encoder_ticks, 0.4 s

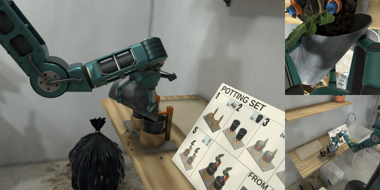R joints 33 28 85 57 -93 138, 525 -112 1056, 6 42 -90, -85 -45 -27, 102, tips 0 -74 150, 46 27 153, -44 25 153. Torso joints 827. Base. Camera -69 -717 1367, 68 66 -32, 71 -70 7
2425,2364,3017,2697,988,3621,102,0,-74,150,46,27,153,-44,25,153,827,0,0,2048

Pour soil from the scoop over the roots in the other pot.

2444,2455,2851,2749,876,3466,87,0,-47,152,34,19,151,-34,19,151,827,0,0,2048
